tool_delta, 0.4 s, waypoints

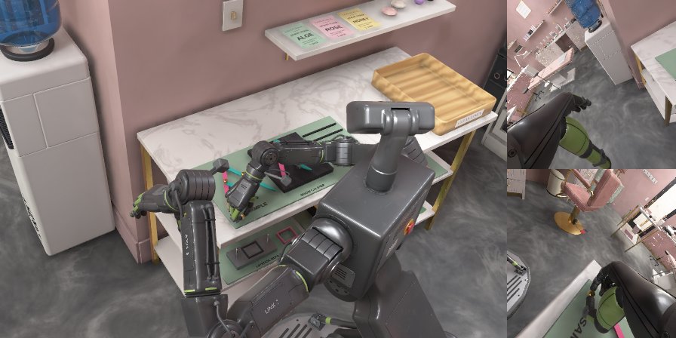R 51 1273 1110, 0 100 1, -66 1 -75, 3, tips 18 33 106, 18 58 108, 6 44 67, -10 41 60, -21 40 54. L -133 933 793, 0 100 0, 78 0 -62, 96, tips 15 12 123, 21 -106 124, 4 -106 125, -13 -107 122, -28 -104 102. Base. Camera 1289, 5 69 72, 100 -7 0

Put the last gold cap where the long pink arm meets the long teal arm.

R479454456500500500497t500501499i500497499m500500500r500500500l500500500 L500500500500500500500 B500500500
